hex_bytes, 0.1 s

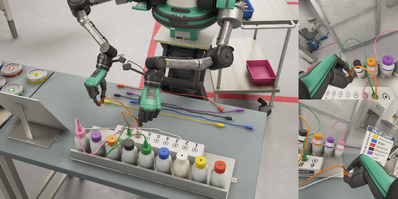R -241 954 1138, 9 94 -33, -67 -19 -72, 2, tips 15 35 124, 16 59 125, 7 45 63, -10 42 56, -22 42 51. L -62 889 940, -27 96 -9, -4 8 100, 2, tips 15 -35 124, 16 -58 125, 7 -45 63, -10 -43 56, -22 -42 51. Base. Camera 1072, -2 64 77, 100 3 0

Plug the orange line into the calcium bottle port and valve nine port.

81A8287EE80B8F58D5FFF8008008008008008008008008008008008008008008009057B786E7F290A7A5FFF800800800800800800800800800800800800800800800800800800
